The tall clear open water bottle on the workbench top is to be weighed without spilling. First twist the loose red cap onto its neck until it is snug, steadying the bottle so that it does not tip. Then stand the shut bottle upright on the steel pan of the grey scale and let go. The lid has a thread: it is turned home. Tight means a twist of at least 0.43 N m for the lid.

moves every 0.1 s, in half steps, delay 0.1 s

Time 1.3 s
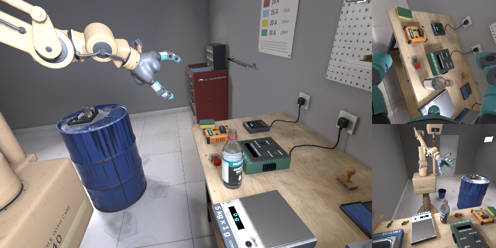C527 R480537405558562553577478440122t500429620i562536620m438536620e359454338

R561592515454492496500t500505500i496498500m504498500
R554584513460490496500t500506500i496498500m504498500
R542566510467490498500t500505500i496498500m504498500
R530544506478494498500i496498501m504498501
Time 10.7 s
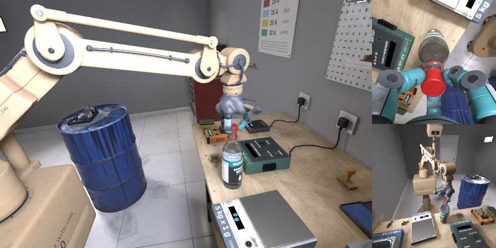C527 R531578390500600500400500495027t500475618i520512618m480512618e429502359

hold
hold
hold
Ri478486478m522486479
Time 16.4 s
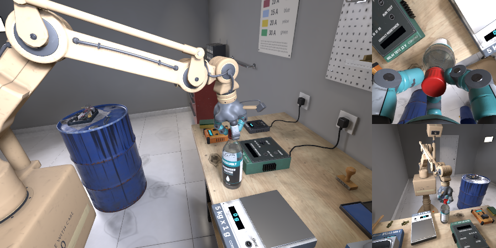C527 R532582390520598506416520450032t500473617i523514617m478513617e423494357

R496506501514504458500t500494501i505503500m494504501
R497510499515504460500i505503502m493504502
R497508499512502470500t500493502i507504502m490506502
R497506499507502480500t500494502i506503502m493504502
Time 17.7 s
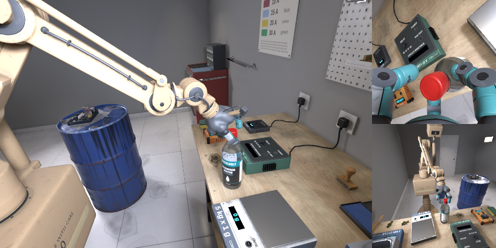C527 R531584390557580517431559459050t500465619i530517619m469518619e415485355

Rt500501500i499499500m501500500
Rt500504498i494497497m506497498
Rt500501500i499499500m502499500
R500500500t500502499i497498499m503499499
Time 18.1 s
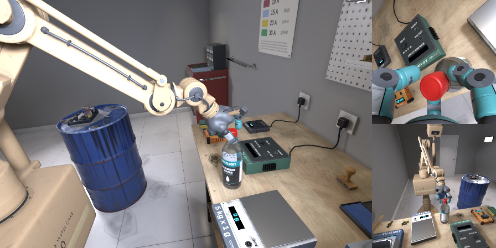C527 R531584390557580517430559459042t500469619i527515619m472516619e415485355

Rt500504498i494497497m505497497
Rt500501501i499500501m501500501
Rt500502501i502501501m502499501
Rt500496501
Rt500497501m503499501
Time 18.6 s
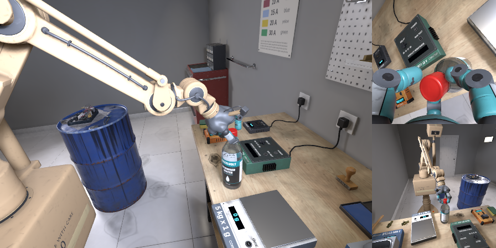C527 R531584390557580517430559459038t500470619i525515619m475515619e415485355

Rm503498500
Rm504498500
Rm504498500
Rt500504498i495497498m505497497
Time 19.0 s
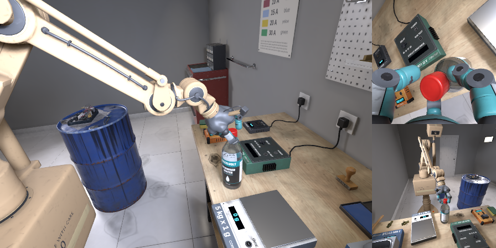C527 R531584390557580518430559459040t500468620i527516619m477513620e415485355

Rt500509496i490494494m509495493
R499500498t500512494i485492491m513493490
hold
Rt500505497i489494494m510494493
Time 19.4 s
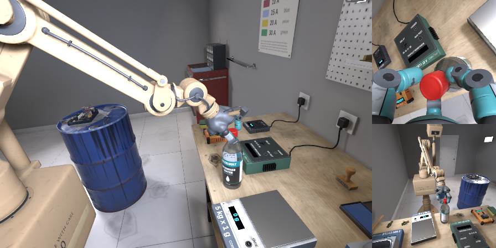C527 R531584390557580517430559459033t500472618i525514618m479512618e415485355

Rt500506497i488493493m512493492
Ri487493492m512493491
hold
hold
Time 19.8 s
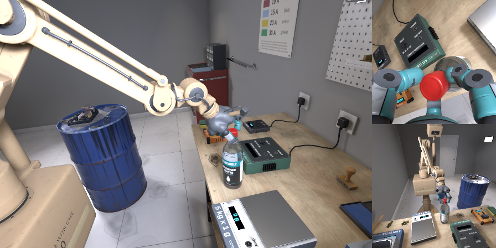C527 R531584390557580518430559459033t500473617i525514618m479512618e415485355

hold
hold
R497496499
hold
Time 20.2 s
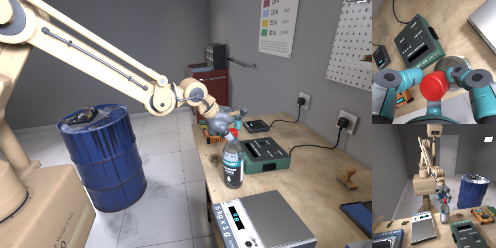C527 R531584390557580518430559459032t500473617i525514618m479512618e415485355

Ri487494492
Ri487494492m513494491
Ri487494492m513494491
R498494501i487494492m513494491
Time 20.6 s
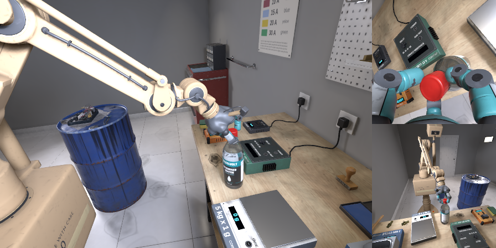C527 R531584389557580517430559459032t500473617i525514618m479512618e415485355

R497482499t500504498i489495494m511495493
R497466499t500503499i490496495m510496494
R497444499i488495494m511495493
R496426495t500505498i487495493m513494492
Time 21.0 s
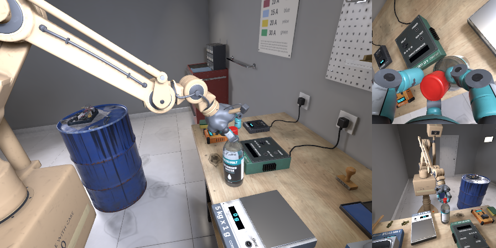C527 R531581390557580517430559459033t500473617i525514618m479512619e414484354

R501412480499504498500t500506497i486494492m513494491
R508414460501508497500i486494492m513494491
R518442435502510499500i486494491m513494490
R526470417500512500500i486495491m513494490
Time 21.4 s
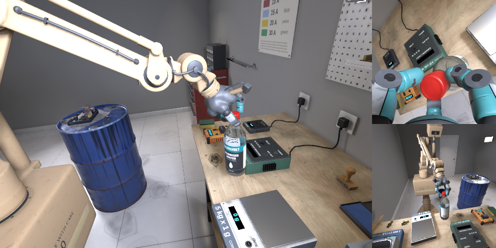C527 R532564385558580516429559461032t500473618i525514619m479512619e407478351

R531486409499514498500i486495491m514494490
R529494408499516498500i486495492m514495491
R527498408499516498500i486495492m514495491
R528500412499514498500i486495492m514495491
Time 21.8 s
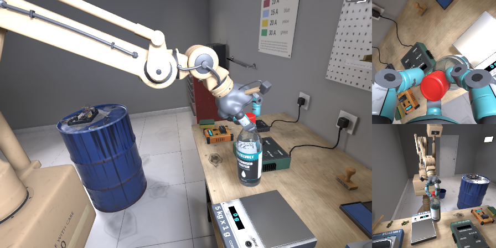C527 R539561366559580510426559468032t500473617i525514618m479512618e408478345

R527504419500514500500i485495492m514495491
R522508429500512500500i485495492m514495491
R515516445499508498500i485495492m514495491
R508520460499506498500i485495491m514495490
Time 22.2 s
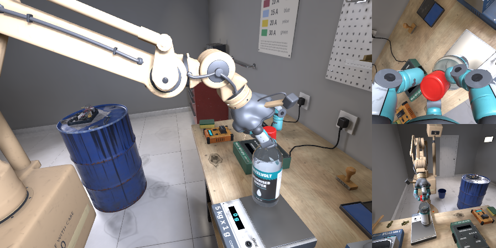C527 R545563348560580504423559476032t500473617i525514619m479512619e413481340

R504518477500504500500i485496491m514495490
R501514491500502500500i485496491m514495490
Rt500505498i485496492m514495491
Ri485496492m514495491
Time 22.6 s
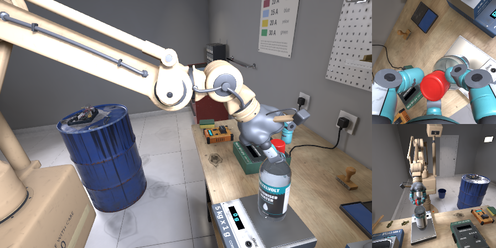C527 R547568342560580502422559478032t500473617i525514619m479512618e416483339

R496494500i485496491m514495490
Ri485496491m514495490
Ri485496491m514495490
Rt500505497i485496491m514495490
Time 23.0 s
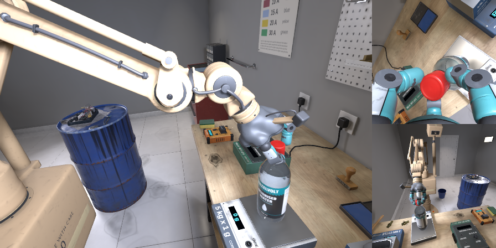C527 R547569342560580502422559478032t500473618i525514619m479512619e416483339

Ri485496491m515495490
Ri485496491m515495490
R498498501t500504498i485496491m515495490
R498504501i484496491m515495490
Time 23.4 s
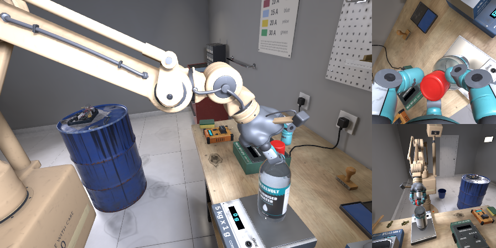C527 R547569342560580502422559478032t500473618i524514619m479512618e416483339

R497510499i484496491m515495490
R497510499i484496491m515495490
R500510500t500503499i491497495m509497494
R504506500t500501500i498500499m502499499
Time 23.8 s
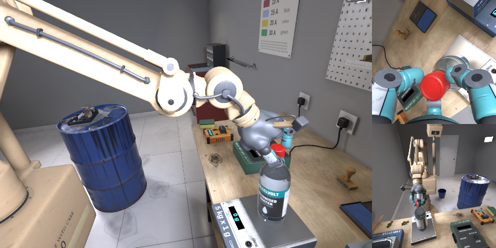C527 R547571342560580502422559478032t500473618i524514619m479512618e417485339

R511502500t500499500i501500500m499500500
R515502501
R515502501t500499499i501500500m499501500
R508500499m499501500
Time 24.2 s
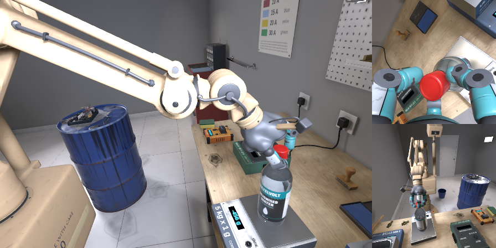C527 R549572342560580502422559478035t500471618i526515619m478512619e419486339

R504498499t500496500i504502500m496502500
R502498499t500490501i508505500m488507500
Rm487508500
Rt500494501i505503501m487508500
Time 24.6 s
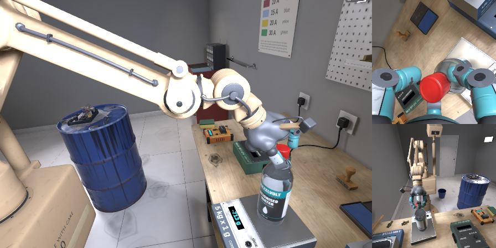C527 R551572342560580502422559478042t500468618i528516619m475515619e420487339

Rm493504501
Rm499501501
Rm502499501
hold
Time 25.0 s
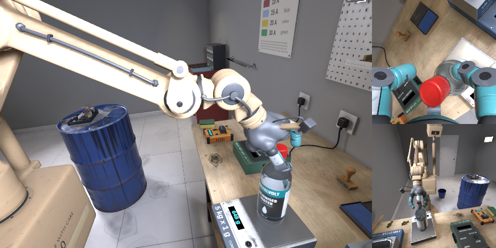C527 R551572342560580502422559478058t500462619i533519620m464521619e420487339

R500500500
hold
hold
R500486500t500498501i501501500m499500500
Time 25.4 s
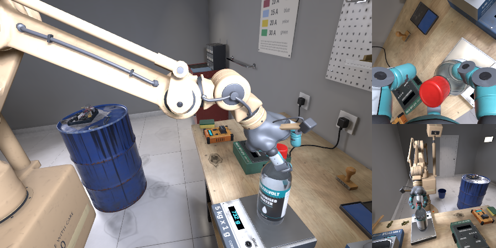C527 R551572342560580502422559478057t500462619i534519620m466520620e420487339

R498472501i502501500m498501500
R496454501t500494500i505503500m495503500
R492438501t500499500i501501500m499501500
R470428499499500498500t500496500i503502500m497502500
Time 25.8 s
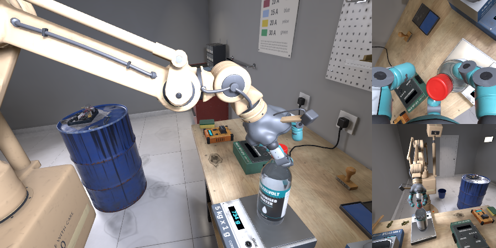C527 R551567343560580502422559478061t500459620i535520620m465520620e418485339

R445428497500500496500t500499500i501501500m499500500
R421440496500500496500t500495500i504502500m496502500
R409456496500500496500t500499500i501501500m499501500
R411468498500500496500t500496500i504502500m497502500
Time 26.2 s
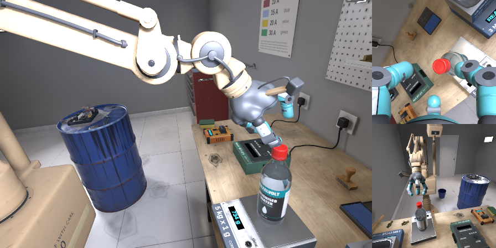C527 R540552342562579502424561478066t500456620i538522620m462522620e404475338

R424472497500500496500t500499500i501501500m499501500
R444480498t500496500i504502500m496502500
R463486497t500493500i506504500m494504500
R482494498500500500500t500490500i509505500m491505500
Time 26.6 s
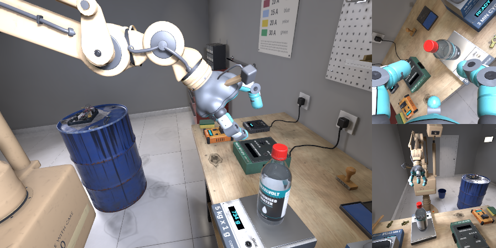C527 R523546342564576502426563479072t500453620i540523620m460523620e388467338

R496498500t500489500i510506500m490506500
hold
hold
hold
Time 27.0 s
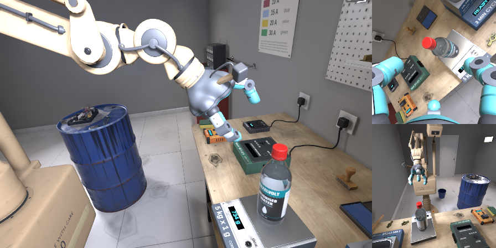C527 R521545342564576502426563479094t500442620i549528620m451528620e385466338

hold
hold
hold
hold
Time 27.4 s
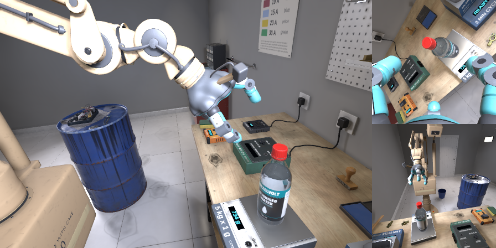C527 R521545342564576502426563479098t500441620i551530620m449530620e385466338

hold
hold
hold
hold
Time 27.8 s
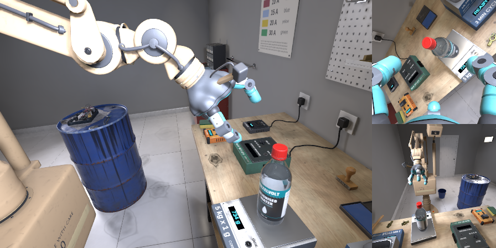C527 R521545342564576502426563479098t500441620i551530620m449530620e385466338

done
